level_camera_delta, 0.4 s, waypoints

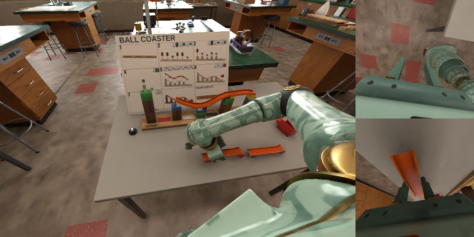R 186 519 288, 56 82 8, -15 0 99, 32. L -444 371 28, 0 100 1, 100 0 7, 50. Base. Head -29 46. Camera 1332, 0 72 69, 100 0 0

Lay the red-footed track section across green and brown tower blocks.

R417396570496501526487 B500500500
